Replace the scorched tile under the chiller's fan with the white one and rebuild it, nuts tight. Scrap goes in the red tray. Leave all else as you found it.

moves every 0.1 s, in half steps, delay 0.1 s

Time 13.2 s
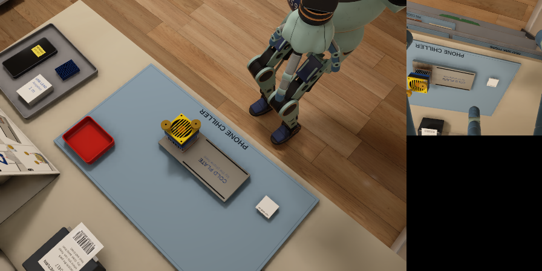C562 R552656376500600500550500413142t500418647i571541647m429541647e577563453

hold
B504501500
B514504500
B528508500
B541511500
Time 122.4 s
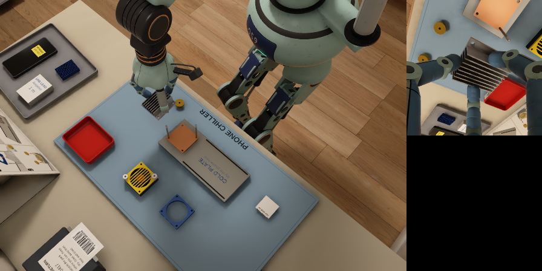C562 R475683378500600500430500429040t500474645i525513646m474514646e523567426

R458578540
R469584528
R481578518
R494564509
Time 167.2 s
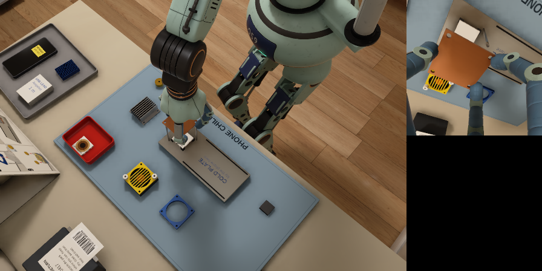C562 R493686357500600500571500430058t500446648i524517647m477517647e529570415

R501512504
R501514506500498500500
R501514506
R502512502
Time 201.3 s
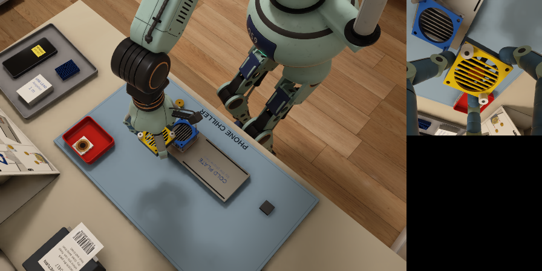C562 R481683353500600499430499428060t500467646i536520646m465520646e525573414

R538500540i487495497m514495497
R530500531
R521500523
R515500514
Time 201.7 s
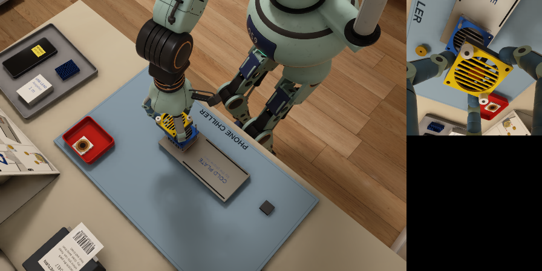C562 R489683361500600499430499428060t500467646i536520646m465520646e529568419

hold
hold
hold
R500506500
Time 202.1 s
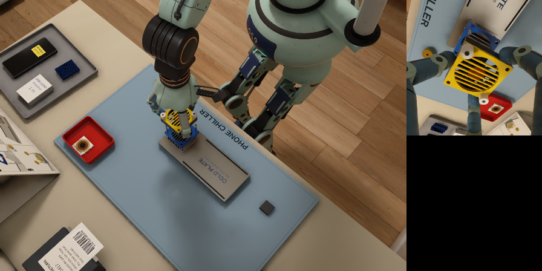C562 R490683362500600500430500428060t500467646i536520646m465520646e529568419

R502514500
R502516498
R503514497
R502512498
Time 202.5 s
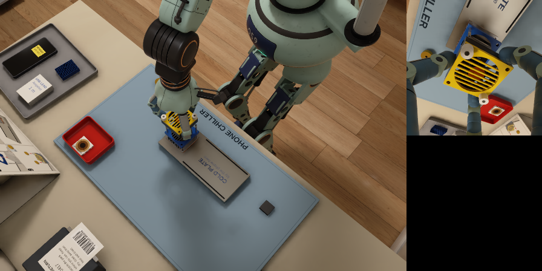C562 R490686362500600500430500428060t500467646i536520646m465520646e528569418

R502510500
R500508502500502500500
R500508500
R500508500
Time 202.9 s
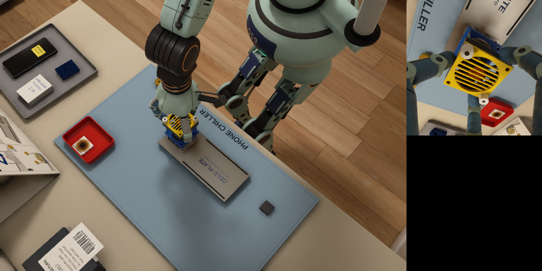C562 R491688362500600500430500429060t500467646i536520646m465520646e528570417

R500506500
R500506500504500501500
R500506498508500502500i486496497m514495497
R501506496508500500500
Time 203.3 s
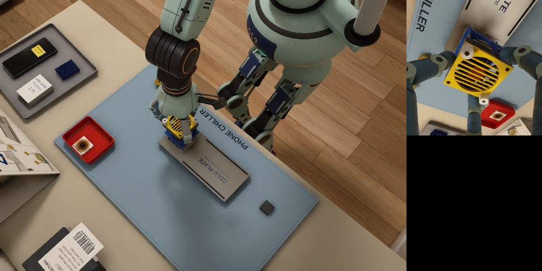C562 R491690362500600502430501429060t500467646i536520646m465520646e527571415

R498506498508500500500
R498506498
R500506498
R500508498
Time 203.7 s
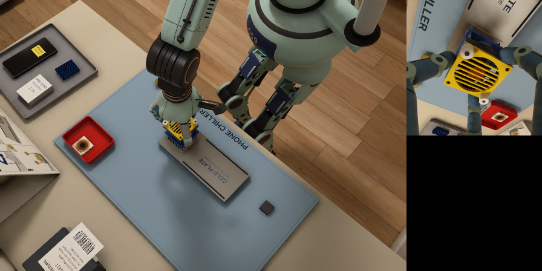C562 R491691362500600507430504429060t500467646i536520646m465520646e527573413

R500508500
R500506502494500499500
R499506504488500499500
R499502504490500500500
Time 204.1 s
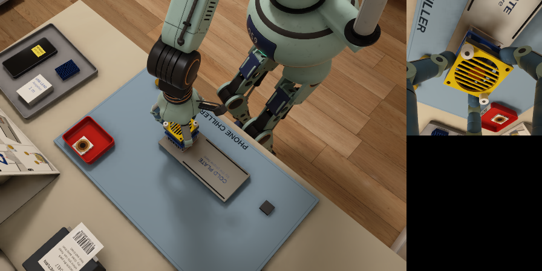C562 R491693362500600503430503429060t500467646i536520646m465520646e526572414

hold
hold
hold
R500500500500500502500
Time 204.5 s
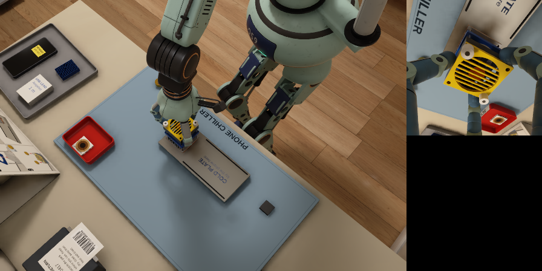C562 R491693362500600500430500429060t500468646i536520646m465521646e526572415

R500502500
hold
R500504500
R500506500
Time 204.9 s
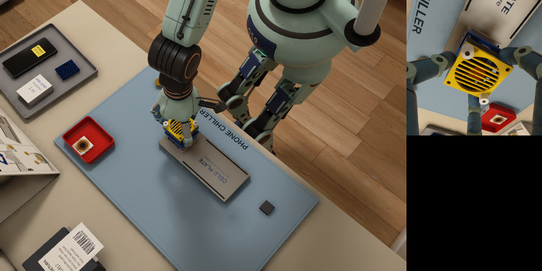C562 R491693362499600500430500429060t500468646i536520646m465521646e527572415

hold
R501504496508500500500
R499506494516500502500
R499508496512500501500
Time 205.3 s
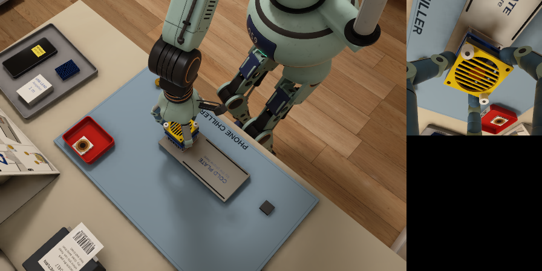C562 R491695362499600506430504429060t500468646i536520646m465520646e526574412

R500508498
R498508498
R498508498
R500508502492500500500
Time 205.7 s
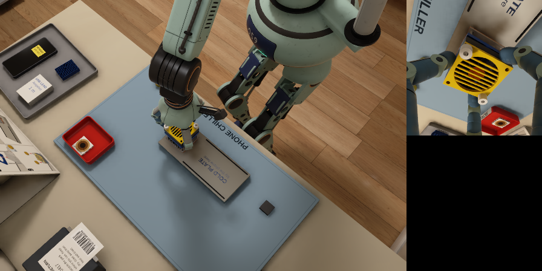C562 R491696362499600508430505429060t500467646i536520646m465520646e525575411

R499508504484500500500
R499504504487500501500
hold
hold
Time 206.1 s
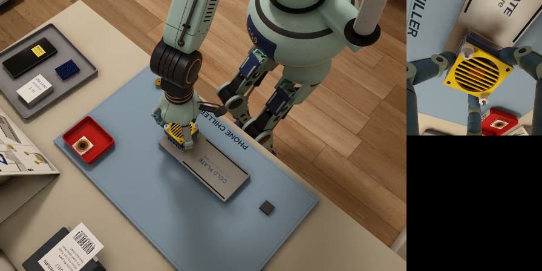C562 R491697362499600500430499429060t500468646i536520646m465521646e526573413

Rt500505499i489497498m511496498
Rt500502500i496499500m504499500
Rt500499500i501500500m499501500
Rt500497500i503501500m497502500
R500502500t500495500i504502500m496502500
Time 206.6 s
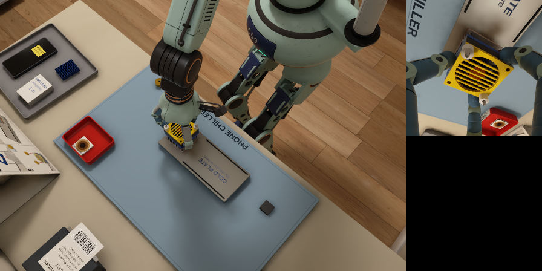C562 R491697362499600500430499429063t500467646i537521646m463521647e526573413

Rt500488500i507504500m493504500
Ri504503500m497502500
Ri499500500m500499500
Rm502499500
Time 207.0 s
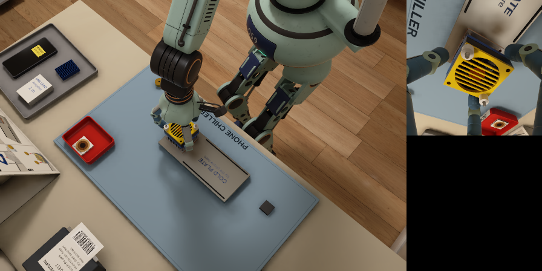C562 R491697362499600500430499429078t500456646i543524646m458524647e526573413

hold
Ri499500500
hold
R500498500
R500488500
R500476500
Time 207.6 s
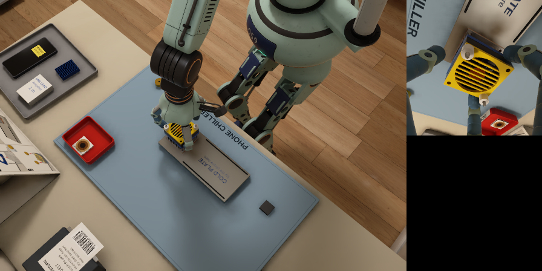C562 R491697362499600500430499429076t500454646i540523646m460523647e526573414

R500464500
R499456504500496498500
R496460528500476498500
R493470556500456500500
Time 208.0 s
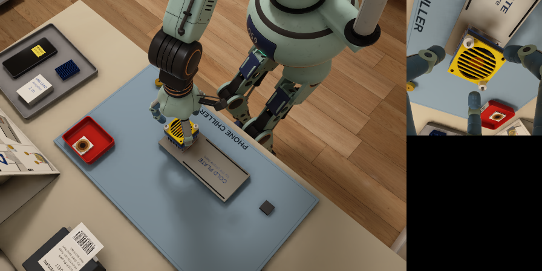C562 R491689363499600500433499426076t500454646i540523646m460523647e528568418

R492482578500440500500
R490498590502430498500
R489522584502426498500
R490542570502426500500
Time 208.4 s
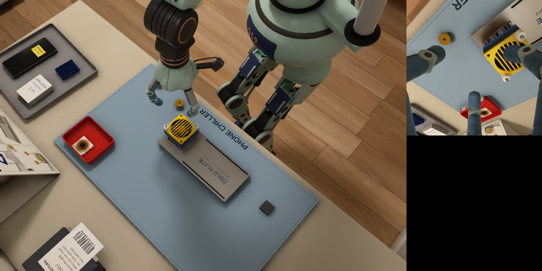C562 R489686381500600500474499404076t500454646i540523646m460523647e529563428

R495558548502432500500
R498564526502442500500
R499556514500454500500
R498540508500468500500
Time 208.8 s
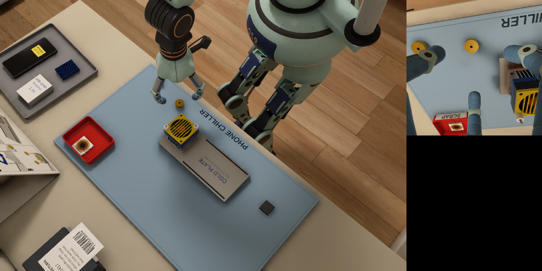C562 R488699390500600500522500402076t500454646i540523646m460523647e524567426

R501520504500484500500
R502506502
hold
hold
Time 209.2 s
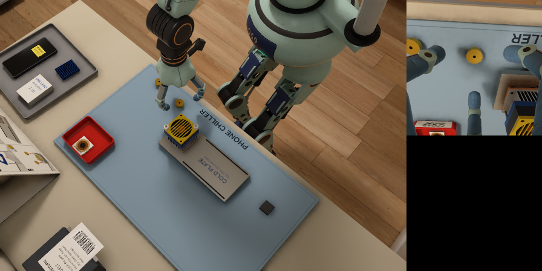C562 R488703391500600500532500405076t500454646i540523646m460523647e522568425

R500516498t500506500i495497500m505497500
R500532498t500512500i490494500m510494500
R500536500i490494500m510494500
R500532500t500511500i490494500m511494500
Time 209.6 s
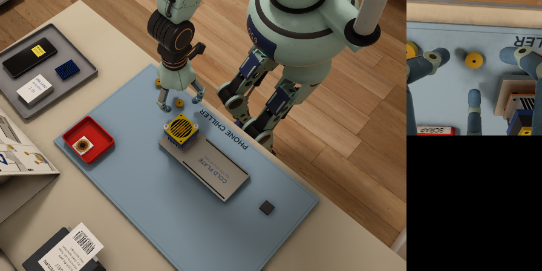C562 R487708390500600500532500405058t500464646i532519646m468519647e520571422

R500526500t500511500i490494500m511493500
R500518500t500502500i497498499m503498499
R500510500t500505499i492496498m508495497
Rt500501500i499499500m502499499
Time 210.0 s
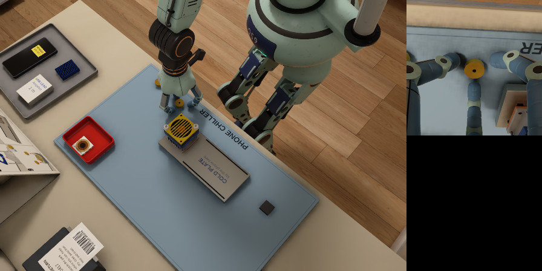C562 R487713390500600500532500405040t500471646i524514646m476514646e517574420

Rt500505499i495497499m506496499
Rt500502501i499499502m500500502
Rt500502500i497499500m502499500
Rt500503501i497499501m502499501
Rt500504500i496498500m504498500
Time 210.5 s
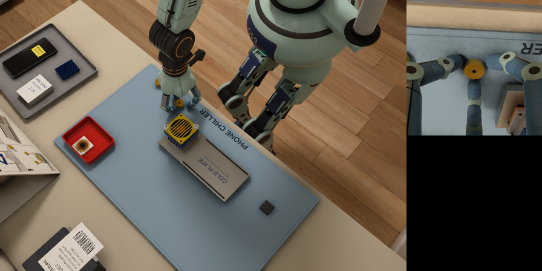C562 R487712390500600500532500405032t500476646i521512646m480512646e517574420

Rt500504500
Rt500505500i496497500m504498500
Ri496497500m504498500
Rt500504500i496497500m504498500
